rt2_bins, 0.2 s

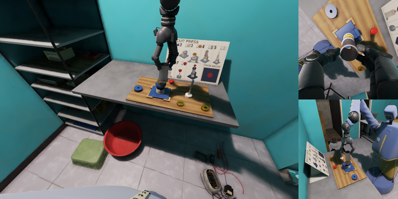R 675 157 220, -1 -1 -100, 84 -54 0, 41, tips 0 -32 176, 15 32 178, -15 32 178. Base. Camera 133 29 472, 68 27 -68, 37 -93 0

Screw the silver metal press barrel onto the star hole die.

0 130 131 126 128 128 128 212 128 128 128 128 128 128 128 128 128 128 128 128
